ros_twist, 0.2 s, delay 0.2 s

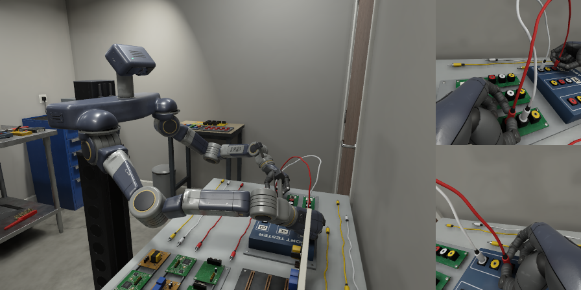R 735 -108 55, -3 74 -67, 100 5 1, 1, tips 17 33 108, 19 56 109, 7 44 64, -10 42 57, -21 38 54. L 611 99 39, -1 -73 -68, -100 5 -4, 2, tips 20 -33 108, 19 -55 108, 6 -44 63, -10 -43 56, -20 -38 54. Base. Camera 742 -922 508, -33 91 -26, 94 34 0

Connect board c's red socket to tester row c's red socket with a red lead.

right_twist: {linear: {x: 0.000, y: -0.007, z: 0.021}, angular: {x: -0.80, y: -0.23, z: 0.46}}
right_gripper: {position: 0.010}
right_thumb: {thumb_x: 0.000, thumb_y: -0.006, thumb_z: -0.003}
right_index: {index_x: -0.005, index_y: 0.022, index_z: -0.005}
right_middle: {middle_x: 0.000, middle_y: 0.000, middle_z: 0.028}
right_ring: {ring_x: 0.001, ring_y: -0.006, ring_z: 0.022}
right_little: {little_x: -0.004, little_y: 0.002, little_z: 0.015}
left_twist: {linear: {x: -0.001, y: 0.006, z: 0.024}, angular: {x: 0.82, y: -0.22, z: -0.44}}
left_gripper: {position: 0.011}
left_thumb: {thumb_x: -0.008, thumb_y: 0.004, thumb_z: -0.005}
left_index: {index_x: -0.004, index_y: -0.021, index_z: 0.000}
left_middle: {middle_x: 0.000, middle_y: 0.000, middle_z: 0.027}
left_ring: {ring_x: 0.001, ring_y: 0.004, ring_z: 0.018}
left_little: {little_x: 0.000, little_y: 0.000, little_z: 0.006}
cmd_vel: {linear: {x: 0.000, y: 0.000}, angular: {z: 0.00}}
